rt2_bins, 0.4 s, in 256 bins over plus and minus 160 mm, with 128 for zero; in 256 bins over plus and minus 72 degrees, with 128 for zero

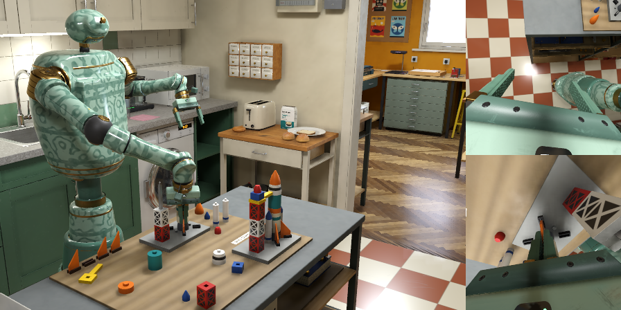R 528 -185 76, -7 12 -99, -86 -51 0, 4. L 264 443 271, 43 -25 -87, -51 -86 0, 110. Base. Camera 1257 -1611 759, -34 90 -27, 93 36 0

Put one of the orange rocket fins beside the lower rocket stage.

0 130 128 128 128 128 128 255 128 128 128 128 128 128 0 128 128 128
